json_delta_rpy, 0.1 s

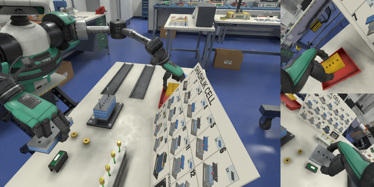R 431 -294 148, 0 0 -100, 99 14 0, 51, tips 15 12 124, 23 78 125, 6 78 126, -10 43 56, -22 42 51. L 676 188 77, -1 4 -100, -99 -13 0, 51, tips 15 -13 125, 24 -79 126, 6 -79 126, -10 -43 56, -22 -42 51. Base. Camera 777 -516 496, -30 78 -54, 93 36 0

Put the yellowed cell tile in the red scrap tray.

{"right": {"grip": 0.37}, "left": {"position": {"x": 0.3, "y": -0.1, "z": -4.0}, "grip": 0.38}}
